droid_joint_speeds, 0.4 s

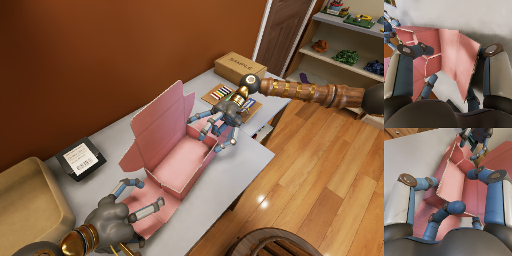R joints 69 41 -94 91 102 -67 9, 608 -96 66, -1 89 -45, 100 1 0, 157, tips 0 -47 178, 72 0 179, 0 129 170, 26 -1 113. L joints 78 51 -101 100 89 -65 -20, 606 213 48, 9 -70 -71, -77 40 -49, 96, tips 0 58 179, 58 0 179, 0 -58 179, -58 0 179. Torso joints 405. Base. Camera 379 229 623, 44 -46 -77, -73 -68 -1

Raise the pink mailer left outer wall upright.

[0.00, 0.00, 0.00, 0.00, 0.00, 0.00, 0.00, 0.27, 0.000, 0.000, 0.000, 0.000, 0.000, 0.000, 0.000, 0.000, 0.000, 0.000, 0.000, 0.000, -0.04, 0.05, 0.06, 0.13, 0.02, -0.02, 0.15, 0.50, 0.000, 0.000, 0.000, 0.000, 0.000, 0.000, 0.000, 0.000, 0.000, 0.000, 0.000, 0.000, 0.001, 0.000, 0.000, 0.000]
